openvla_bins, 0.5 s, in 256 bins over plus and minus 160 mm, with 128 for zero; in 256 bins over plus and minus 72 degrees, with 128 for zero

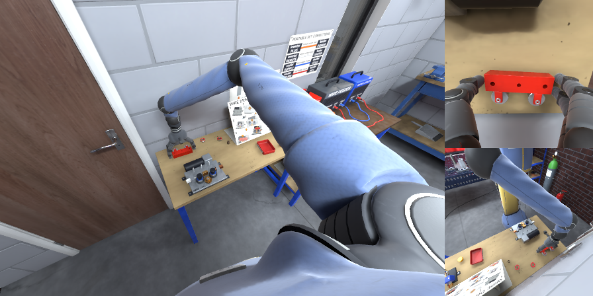R -268 18 1064, 1 69 72, -91 30 -28, 138, tips 0 -81 177, 15 81 178, -15 79 178. Base. Camera 810, 0 -69 -72

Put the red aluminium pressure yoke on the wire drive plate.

128 128 128 128 128 128 186 128 139 130 128 118 129 128 117 129 128 128 128
